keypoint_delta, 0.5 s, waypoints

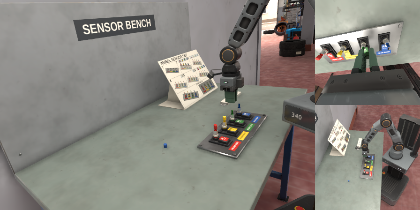R 272 319 835, 0 100 1, 64 -1 76, 12. Base. Camera 435, -4 34 94, 99 13 0

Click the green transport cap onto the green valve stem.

R498517481508500508493501489 B500500500
